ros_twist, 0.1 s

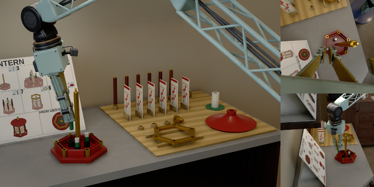R 845 433 117, -8 -20 -98, -90 43 -2, 12. Camera -580 852 675, 86 -41 -31, -44 -90 0

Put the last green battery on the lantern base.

twist: {linear: {x: -0.074, y: 0.020, z: -0.051}, angular: {x: 0.04, y: 0.03, z: -0.19}}
gripper: {position: 0.000}
